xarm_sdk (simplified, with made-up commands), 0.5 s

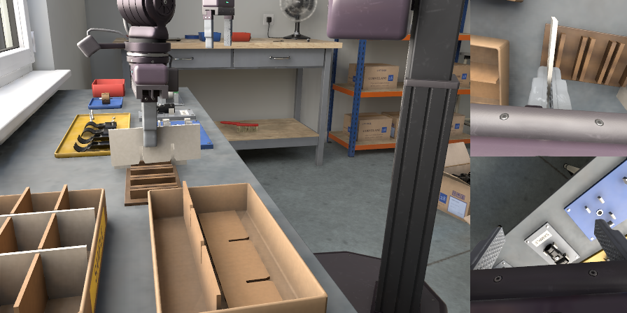R 442 27 232, 0 0 -100, 0 100 0, 110. L 308 580 111, 1 4 -100, 63 -77 -2, 3. Base. Camera -74 1130 298, 37 -88 -31, -92 -39 1
right.set_servo_cartesian([442.3, 27.0, 232.2, -179.9, -0.1, -180.0])
right.set_gripper_position(850)
left.set_servo_cartesian([307.7, 580.0, 111.2, -178.9, -1.8, 39.4])
left.set_gripper_position(26)
base.move(0.0, 0.0, 0.0)

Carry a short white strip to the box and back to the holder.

right.set_servo_cartesian([442.3, 27.1, 232.2, -179.8, -0.1, -180.0])
left.set_servo_cartesian([319.2, 573.9, 74.6, -180.3, -1.9, 35.6])
left.set_gripper_position(3)
base.move(0.0, 0.2, 0.0)
